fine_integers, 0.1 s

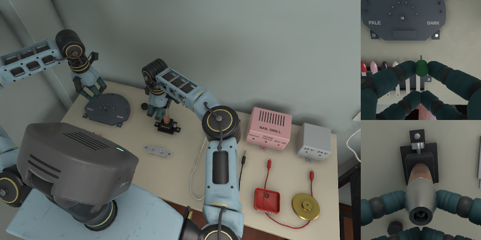R 510 70 101, -1 0 -100, -100 9 1, 19, tips 19 -17 108, 19 18 109, -19 6 103, -19 -6 104. L 439 291 215, 0 0 -100, 0 -100 0, 8, tips 18 13 130, 19 -11 130, -19 -6 130, -19 6 130. Base. Camera -12 -194 901, 53 19 -83, 31 -95 -2
50983,7005,10138,21143,-23173,-43,1875,1856,-1738,10840,1857,1757,10868,-1857,560,10349,-1857,-562,10366,43866,29138,21465,-31390,-15,-53,765,1847,1254,13006,1857,-1130,13029,-1857,-554,12993,-1857,561,12991,0,0,0

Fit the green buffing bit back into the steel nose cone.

52170,6339,10161,11894,-29079,59,359,1856,-554,10107,1857,56,9617,-1857,92,9982,-1857,-92,10000,43849,29092,21492,-31377,-17,-54,0,1822,513,12704,1957,224,12366,-1857,609,12383,-1857,-603,12381,8,-4,-4
